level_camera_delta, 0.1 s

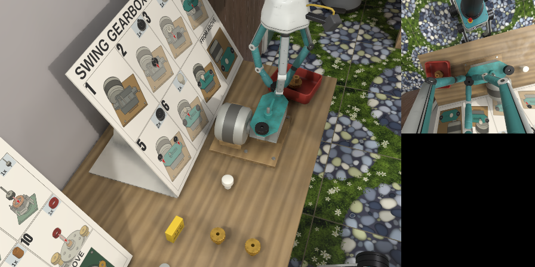R 117 553 611, 0 100 1, -91 0 -41, 18, tips 0 -13 198, 14 9 200, -14 9 199. Camera 648, -5 75 66, 100 6 0

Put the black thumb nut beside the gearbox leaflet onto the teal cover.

R500507500500500500485t500515495i475486489m522489491
